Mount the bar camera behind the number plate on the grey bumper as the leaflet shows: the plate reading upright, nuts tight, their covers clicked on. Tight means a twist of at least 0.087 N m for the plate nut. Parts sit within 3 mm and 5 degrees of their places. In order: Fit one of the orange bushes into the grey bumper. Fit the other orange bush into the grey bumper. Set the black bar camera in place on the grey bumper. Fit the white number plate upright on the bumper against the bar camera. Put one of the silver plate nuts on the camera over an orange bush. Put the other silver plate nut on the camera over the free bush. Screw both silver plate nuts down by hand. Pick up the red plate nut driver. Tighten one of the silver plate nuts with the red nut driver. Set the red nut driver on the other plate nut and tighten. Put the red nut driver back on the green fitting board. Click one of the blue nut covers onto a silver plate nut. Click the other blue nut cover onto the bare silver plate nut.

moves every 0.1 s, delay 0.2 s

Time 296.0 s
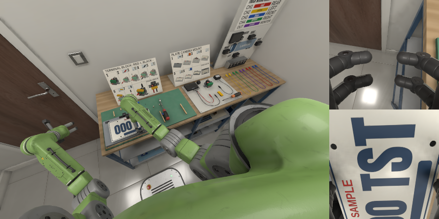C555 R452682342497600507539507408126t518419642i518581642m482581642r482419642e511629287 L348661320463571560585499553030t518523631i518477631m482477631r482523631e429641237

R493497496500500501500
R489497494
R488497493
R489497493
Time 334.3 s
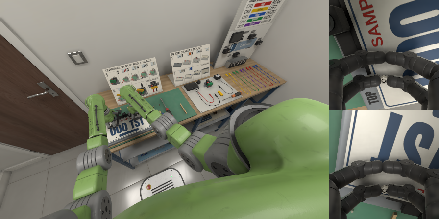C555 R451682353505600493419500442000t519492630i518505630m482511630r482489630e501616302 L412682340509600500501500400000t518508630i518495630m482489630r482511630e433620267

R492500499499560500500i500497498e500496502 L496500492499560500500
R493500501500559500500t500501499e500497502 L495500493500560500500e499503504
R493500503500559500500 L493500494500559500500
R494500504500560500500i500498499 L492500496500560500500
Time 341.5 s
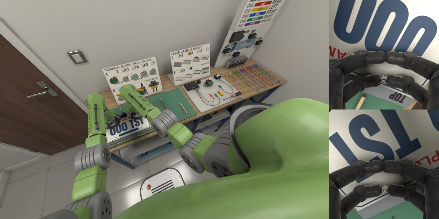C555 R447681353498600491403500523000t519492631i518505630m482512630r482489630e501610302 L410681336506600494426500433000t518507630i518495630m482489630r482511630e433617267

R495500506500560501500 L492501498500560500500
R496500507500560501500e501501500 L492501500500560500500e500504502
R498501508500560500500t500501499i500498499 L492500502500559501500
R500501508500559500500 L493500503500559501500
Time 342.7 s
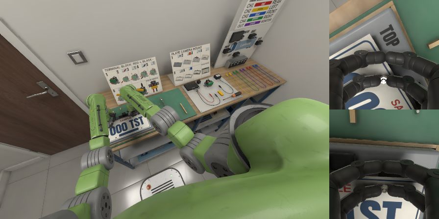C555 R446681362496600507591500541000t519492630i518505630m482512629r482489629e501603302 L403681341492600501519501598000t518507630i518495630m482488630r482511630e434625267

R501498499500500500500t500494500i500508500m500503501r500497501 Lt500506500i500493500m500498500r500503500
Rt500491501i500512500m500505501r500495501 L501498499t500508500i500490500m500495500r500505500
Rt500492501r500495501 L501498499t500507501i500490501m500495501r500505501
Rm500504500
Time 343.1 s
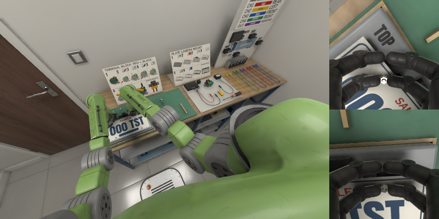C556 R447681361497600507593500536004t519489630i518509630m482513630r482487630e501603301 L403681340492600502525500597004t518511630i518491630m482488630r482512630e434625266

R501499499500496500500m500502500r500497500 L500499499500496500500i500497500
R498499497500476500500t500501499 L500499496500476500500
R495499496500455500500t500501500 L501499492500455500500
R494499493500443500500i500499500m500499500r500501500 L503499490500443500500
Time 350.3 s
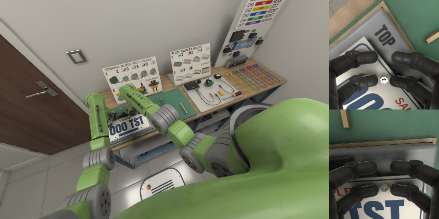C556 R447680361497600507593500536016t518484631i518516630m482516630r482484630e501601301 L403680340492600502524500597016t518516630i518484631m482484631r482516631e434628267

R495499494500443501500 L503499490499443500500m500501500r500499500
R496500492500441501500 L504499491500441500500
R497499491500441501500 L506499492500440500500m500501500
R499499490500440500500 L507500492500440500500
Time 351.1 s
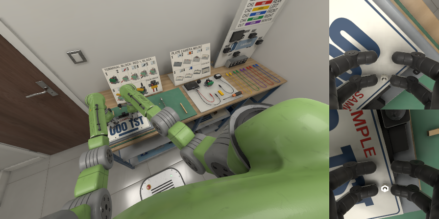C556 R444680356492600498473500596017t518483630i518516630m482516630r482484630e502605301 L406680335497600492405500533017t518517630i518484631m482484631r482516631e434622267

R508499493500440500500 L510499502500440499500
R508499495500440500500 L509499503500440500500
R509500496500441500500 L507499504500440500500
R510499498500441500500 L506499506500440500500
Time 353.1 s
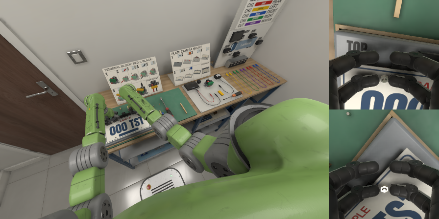C555 R450680361504600507592499460010t518488630i518514630m482514630r482487630e502617301 L405680343496600507585500553010t518513630i518487631m482487630r482513630e434610266

R501502499t500503500i500495500r500499500 Lt500497500i500505500m500499500r500501500
Rt500503500i500495500 Lt500497500i500505500m500499500
Rt500504500i500495500 Lt500496500i500504499
R502501498500505500500t500504500r500499501 L502501500501504500500t500496500i500503500
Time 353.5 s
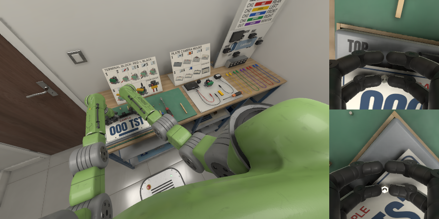C555 R450681362503600508592500462001t518492630i518508630m482513630r482489630e502617301 L405681344495600507585500553001t518509630i518492631m482489630r482513630e434610267

R504501497500524500500t500500499i500498498m500499500r500501500 L505501500500524500500t500501500i500501500m500500501
R507501495500545500500t500500498m500498500r500502500 L508501501500546500500t500500498i500504497m500503499r500498499
R507501493500558500500t500501498i500496498m500497500r500504500 L509501501500558500500t500500498i500504497
R507501491500561499500r500503500 L510501499500561500500t500496497i500507495m500506497r500494497
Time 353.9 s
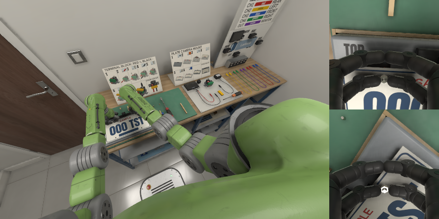C555 R451681361505600507582500443000t518493631i518506631m482513629r482488629e502617301 L406681344497600508594500535000t518508631i518494632m482489630r482512630e434611266

R505501490499561499500i500497499 L510501497500561500500t500499500i500503499m500502500r500498500
R503502490499561500500 L509501496500561499500t500499500i500502499
R501502490500561500500 L508501494500560499500
R500502490500561499500 L507501492500561500500e499507502
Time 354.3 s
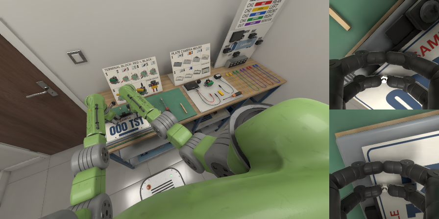C555 R453681358508600501512500401000t518493630i518505630m482512630r482489630e501613301 L409681344504600507588500453000t518508630i518495630m482489629r482512629e434613266

R498501490499560499500 L505501491500561500500e499508502
R496501491499560500500e499495503 L504501491500561499500e499507503
R495502493499561500500 L502501490500560499500e498506503
R494502494499561500500 L500502490500560500500m500502499
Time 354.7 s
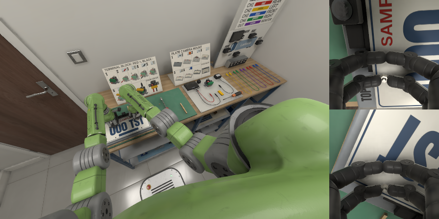C555 R452681354506600494434500425000t518493630i518505630m482512629r482489629e501608302 L412681341508600502523500403000t518508630i518495630m482489630r482512630e434615267

R493501496499561499500 L498502490500561500500
R492502498499561500500 L496501491499561500500
R492502500499561500500 L494501492499561500500
R493502502499561500500 L493501494499561500500
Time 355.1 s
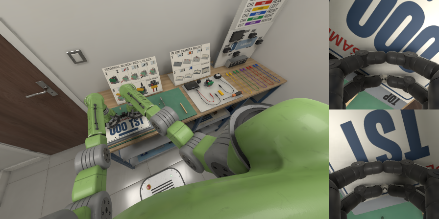C555 R448680353500600491400500501000t518493630i518505630m482512629r482489629e501605302 L411680337507600496442501418000t518508630i518495630m482489630r482512629e433617267

R494501503500560500500 L493501495500560500500
R494502504500560500500 L492501497500560500500
R495502505500561500500 L492501499500560500500
R497502507499561500500 L492501501499560501500
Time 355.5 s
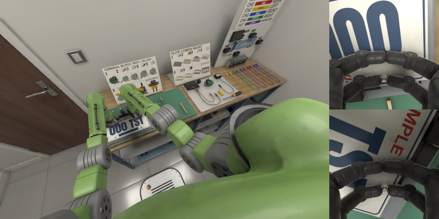C555 R445680354494600495434500575000t518493630i518505630m482512629r482490629e501602302 L408680335501600492401500489000t518508630i518495630m482489629r482512629e433620267

R499502508500561501500 L492502503500560501500
R501502508500561501500t500501499 L493502505500560501500
R502502507500560500500 L495501506500560500500
R504502507500560500500 L496501507500560501500
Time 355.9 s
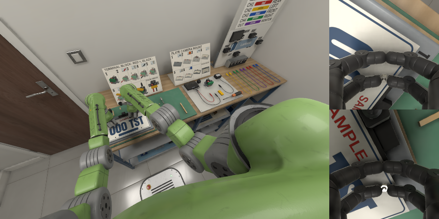C555 R444680358492600501513500599000t518493630i518505630m482511629r482489629e501601303 L404680336495600494426500568000t518508630i518495630m482489629r482512629e433623268

R506502506500561500500 L497502508500561501500
R507502505501557500500 L499502507500556501500
R505502503501537500500 L500501505500536500500
R502501502500516500500i500498499 L500501502500515500500
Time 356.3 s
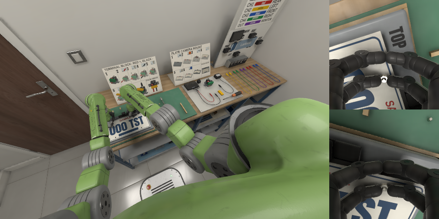C555 R446680361495600506583501556000t518492630i518505630m482511629r482489629e501601302 L403680340492600500502500600000t518508630i518495630m482489629r482512629e434626268

R501500501500504500500t500499499i500502499m500500501r500500501 L499499500t500501500i500499499m500501500r500499500
R500498501t500494500i500507500m500503501r500497501 L499498499t500505500i500493500m500497501r500503501
Rt500491501i500511500m500505501r500494501 L500498499t500508500i500489500m500495501r500504501
Rt500493501i500509501m500505501 Li500490501m500495501r500504501
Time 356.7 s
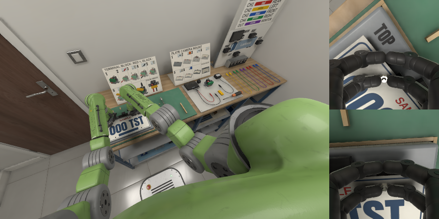C555 R447680361497600507593500536000t518492630i518506630m482512629r482489630e501601302 L403680341492600502525500597000t518509630i518494630m482489630r482512630e434627268

hold
R501499498500496500500r500497501 L501498498500496501500m500497500r500502500
R499499496500476500500 L501499495500476500500r500502500
R496499495500455500500 L501499492500455500500m500499500r500501500
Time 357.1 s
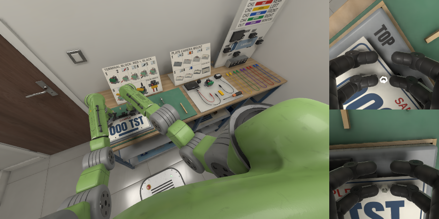C556 R447680361497600508593500536016t518484631i518516630m482516630r482484630e501600301 L403680340492600502524500597016t518516630i518484631m482485630r482516630e434627267

R495499493500443501500r500500501e499503502 L502499491500443500500e499496503
R496499492500441501500r500501500 L503499491500441500500
R498500491500440501500 L505499492500440500500
R499500491500440500500 L507499493500440500500
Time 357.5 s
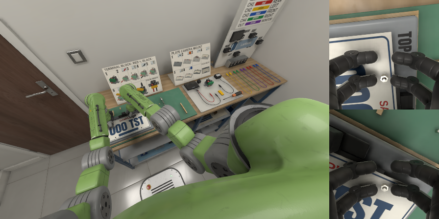C556 R445679359493600504554500584016t518483631i518516631m482517630r482483631e501601301 L403679338492600497462500593017t518516630i518484631m482483630r482517630e434626267

R501499490500440500500 L509499494500440500500
R503499490500441501500 L509499496500440500500
R505500491500440501500 L509499498499440499500
R506499493500440500500 L510499500500440499500
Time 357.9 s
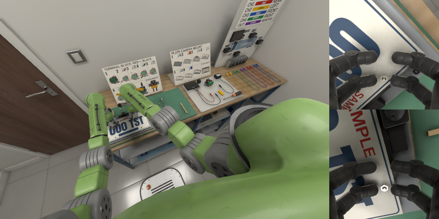C556 R444679356492600497473500596016t518483631i518516631m482517630r482484631e502603301 L406679335497600492406500533017t518516630i518484631m482483630r482517630e434622267

R507499494500440500500 L509499502500440500500
R509500495500441500500 L509500502500441500500
R510500496500441500500 L508499504500441500500
R510499498500440500500 L507499505500440499500
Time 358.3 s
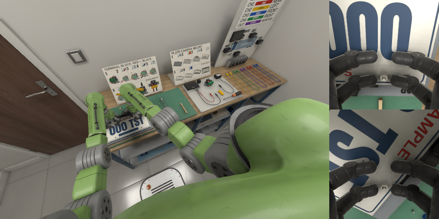C556 R446679353496600492410500543016t518483631i518516631m482517630r482484631e501606302 L410679335504600492413500451017t518516630i518484631m482483630r482517630e434618267

R510499500500440500500 L504499507500440499500
R509500502500441500500 L502500508500441500500
R508500504500441500500 L501499509500441500500
R507499505500441500500 L500499508500441500500
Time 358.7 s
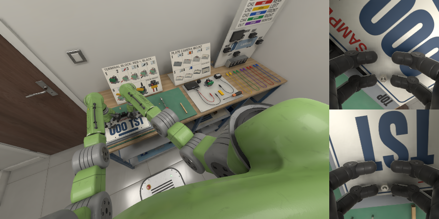C556 R450679353503600492408500460016t518483631i518516631m482517630r482484631e501608302 L412679338509600498480500402017t518516630i518484631m482483630r482517630e433614267

R506499506500440500500 L498499507501440500500
R505500507500440500500 L496499506501440500500
R502500508501440500500 L494499505500440500500
R500499508501440500500 L493499504500440500500
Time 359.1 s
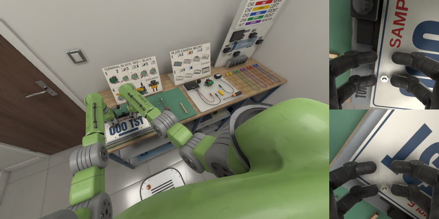C556 R453679355508600496469499405016t518483631i518516631m482517630r482484631e501612301 L411679342507600505560500420017t518516630i518484631m482483630r482517630e434611266

R498499507501441500500r500499500 L493499502500441500500
R497499507500441500500 L492499500500441500500
R496500506500440500500 L492499498500441501500
R495500505500444501500t500503500i500497500m500497500r500503500 L493499497500444501500t500497500i500503500m500503500r500497500
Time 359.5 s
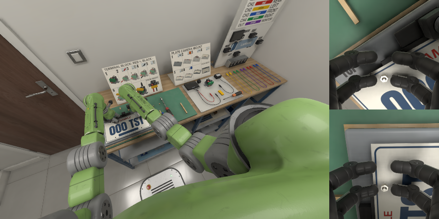C556 R453679359508600504550500414016t518483631i518516631m482517630r482484630e501616301 L408679344502600508600499492017t518516630i518484631m482483630r482517630e434608266

R497502502500464501500t500505500i500495500m500495500r500505500 L496502497500464500500t500495500i500505500m500505500r500495500
R499503500501486500500i500495500 L499503499500486500500i500505500
R501503499501497500500t500504500i500495500m500495500r500504500 Lt500496500i500505500m500505500r500495500
Rt500503500i500495500m500501501r500504501 Li500505500m500504501r500496501
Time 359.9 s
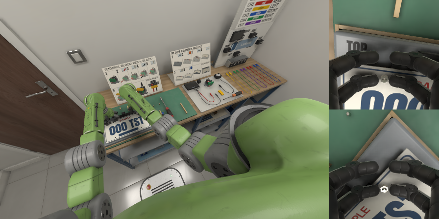C555 R450680361503600507592500460010t518487631i518513631m482514630r482487630e502618301 L405680343496600507585500553010t518513630i518487631m482486630r482514630e434606267

Rt500503500i500495500r500499501 Lt500497501i500505500m500504501r500499501
Rt500504500i500495500 Lt500497500i500505499m500499500r500501500
Rt500504500i500496500 Lt500496500i500504500r500501500
R502502498500505500500t500504500 L502503499500504500500t500496500i500503500m500498500
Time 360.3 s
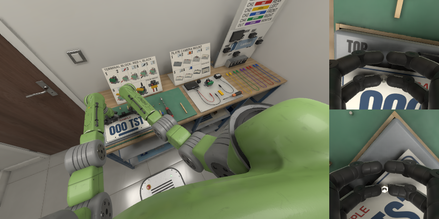C555 R450680362503600508592500462001t518491631i518507631m482513630r482489630e501619301 L405680344496600507585500553001t518509631i518492631m482489631r482511631e433606268

R504502496500525500500t500500499i500498498m500499500r500501500 L504502500500524500500t500500499i500501499m500501500r500499500
R507502494500546499500t500500498i500496497m500498499r500503499 L508502501500545500500t500500498i500503497m500503499r500497499
R507502492500558499500t500501498i500495497m500497499r500504499 L510502500501558500500
R506502491500560499500i500496498m500497500 L510502498501561500500t500499499m500503500
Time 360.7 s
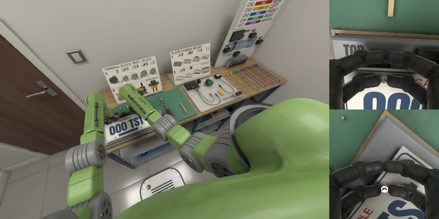C555 R451680361504600507582500443000t518493631i518506631m482513629r482488630e502618301 L405680344497600508594500535000t518508631i518494631m482488629r482512630e433606267

R505502490500561500500 L509501496500561500500i500502499r500498500
R504502490499561500500 L509502495500561500500
R502502490499561499500 L508502493500561500500
R500502490499561499500 L507502491500561500500
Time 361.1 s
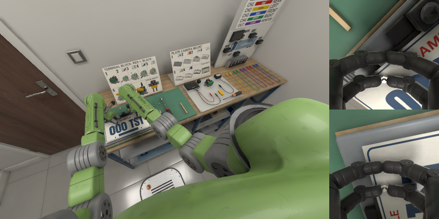C555 R453680358508600501512500401000t518492630i518505630m482511629r482489629e501615301 L409680344504600507589500454000t518508630i518495630m482489630r482511630e434608267

R498502490499561499500 L505502490500562500500
R496502491499561499500 L503502490500562499500
R494502493499561499500 L501502490499561499500
R493502494500562499500 L499502490499561500500
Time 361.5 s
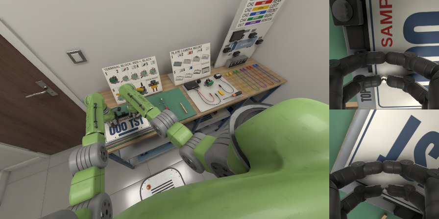C555 R452680354506600494434500425000t518492630i518505630m482511629r482489629e501610302 L412680341508600502524501403000t518508630i518495630m482489630r482511630e433610267

R493502496499561500500 L497502490500561500500
R492502498499561500500i500497499 L496502491500561499500
R492502500499561500500 L494502492499561499500m500502499
R493502501499561500500 L493502494499561500500
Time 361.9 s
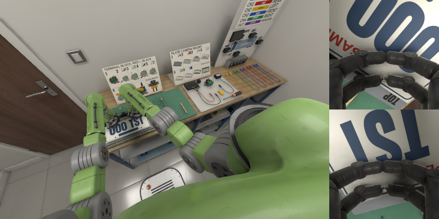C555 R448680353500600491400500500000t518492630i518505630m482511629r482489629e501606302 L411680337507600496443500418000t518508630i518495630m482489630r482512630e433613267

R494502503499561500500t500501499i500498498 L492502496499561500500
R494502505499561500500 L492502497499561500500
R496502506500561500500 L492502499500561500500
R498502507500561500500 L492502500500561500500
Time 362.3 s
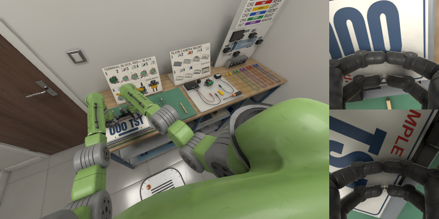C555 R445680354493600494434500575000t518492630i518505630m482511629r482489629e501603303 L408680335501600492401500489000t518508630i518495630m482489630r482511630e433616268

R500502508500561500500 L492502502500561501500
R501502508500561500500 L493502504499561501500
R503502508500561500500 L495502506499562501500
R505503507500561500500 L497502507500561500500
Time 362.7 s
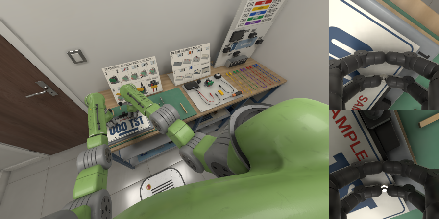C555 R444680358492600501513500599000t518492630i518505630m482511629r482489629e501601302 L404680336494600494426500567000t518508630i518495630m482489629r482511629e434620267

R507502506500561500500 L498502507500561500500
R508502505500557500500 L500502507500557501500
R506502502500538500500 L501502505500538501500
hold
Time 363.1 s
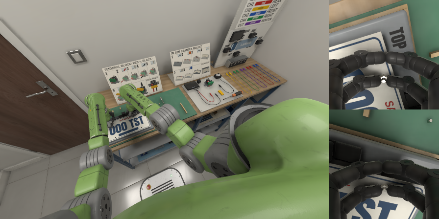C555 R446680361495600507582500557000t518492630i518505630m482511629r482489629e501601302 L403680340492600500501500600000t518508630i518495630m482489629r482511629e434623267

R502500499501504500500t500499500i500501500m500501500r500501500 L500500499t500501500i500499500m500501500r500500501
R501498499t500494501i500508501m500503501r500497501 L500498499500501500500t500505501i500493501m500497501r500503501
R501498500500501500500t500491501i500511501m500505501r500495501 Lt500508501i500489501m500495501r500505501
Ri500510500r500494501 L501498499m500495502r500505501
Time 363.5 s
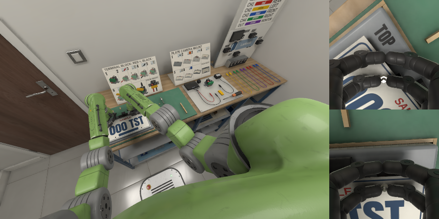C555 R447680362497600508593500536000t518491630i518506630m482512630r482489630e501601302 L403680341492600502523500597000t518509630i518494630m482489629r482511630e434624267

Rt500497500 Lm500496501r500504501
R501499498500496500500r500498500 L501498498500496500500
R498499496500476500500 L501499495500477500500r500501500
R495499494500455500500 L501499492500455500500
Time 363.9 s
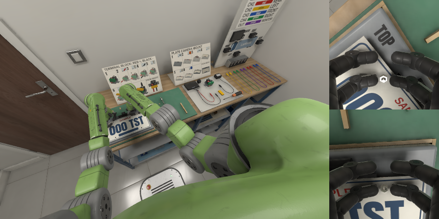C556 R447679361497600508593500536017t518483631i518516630m482516630r482484631e501600301 L403679340492600502523500597016t518516631i518484631m482484631r482516631e434624266

R495499493500443501500 L502500490500443500500
R496500492500440501500 L503499491500440500500
R498500491500440501500 L506499492499439500500m500501500
R499499491500440500500 L507500493499440500500
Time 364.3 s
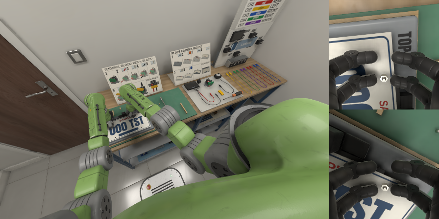C556 R445679359493600504554500584017t518484631i518517630m482516631r482483630e501602301 L403679337492600497462500592017t518516631i518484631m482483631r482517631e434622266

R501499491500440500500 L509500494500440500500
R503499490500439500500 L509500495500440500500
R505499491500440501500 L510499497500439500500
R507500492499440500500 L510499500500439500500m500499500
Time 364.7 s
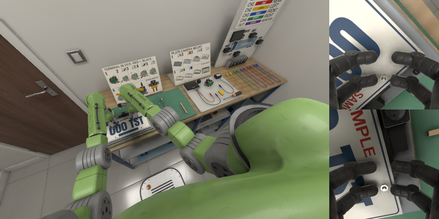C556 R444679356492600497472500596017t518484631i518517630m482516630r482483630e502604301 L406679335497600492405500532017t518516631i518484631m482484631r482516631e434618267

R508500494500440500500 L509499502500440499500
R508499495500440500500 L508499504500440499500
R509500496500440500500 L507499505500440500500
R510499498499440500500 L507499506500440500500
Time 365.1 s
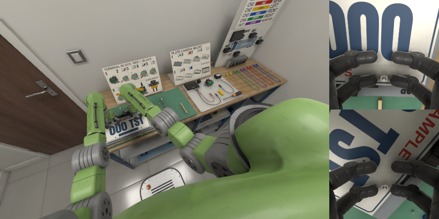C556 R447679353496600492409500542017t518484631i518517630m482516630r482483630e502607302 L410679335505600493414500449017t518516631i518484631m482483631r482516631e434613267

R510500500499440500500 L505500506500440500500
R509500502500444500500t500504499i500498500m500498500r500502500 L503500506500444500500t500497500i500503500m500503500r500497500
R506501501500464500500t500506499i500495500m500495500r500505500 L502501504500464500500t500495500i500505500m500505500r500495500
R503503500500485500500t500505500 L501503502t500495500i500505500m500505500r500495500
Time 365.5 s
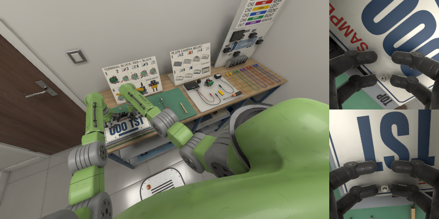C556 R450679353504600491409500459017t518484631i518517630m482516630r482484630e501609302 L412679338508600498482500402016t518516631i518484631m482483631r482516631e434609267

Rt500503500i500495500m500496500r500504500e500525500 Lt500496500i500505500m500505500r500495500e500526499
R501503499t500503500i500495500m500499501r500504501 L501503499500500499500t500497500i500505500m500504501r500498501
Rt500503500i500495500m500501501r500499501e500517500 Lt500497500i500505500m500500501r500501501e499526498
Rt500503500i500495500 Lt500496500i500505500e500527498
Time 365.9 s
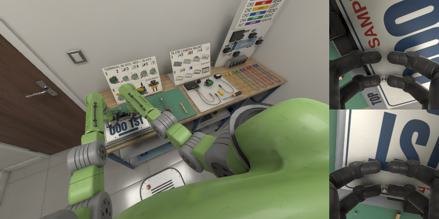C555 R451680354505600493421500439006t518490630i518511630m482511630r482488630e501614302 L412680340508600500504500400005t518510631i518489631m482488630r482512630e433608268

Rt500503500i500495500 L501503498500501500500t500496499i500504499m500499500r500501500
Rt500504500 Lt500500499i500501499m500500501r500500501
Rt500500499i500498499m500498500r500502500 Lt500499498i500503497m500504499r500497499
R501503499500505500500i500498498 L501502498500504499500i500503498m500503499
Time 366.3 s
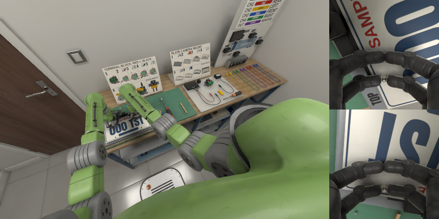C555 R451680354505600493421500439000t518493631i518507631m482512630r482488629e501618302 L412680340508600500504500400000t518507631i518493631m482489630r482512630e433608268

R498503497500524500500 L500503495500524500500t500498498i500505497m500505498r500495498
R495502496499546500500t500501499 L499502492500546500500t500499499i500502499m500503499r500498499
R493502497499559499500m500498500 L498502490499559500500r500498500
R492502499499562499500 L496502491499561500500t500499500
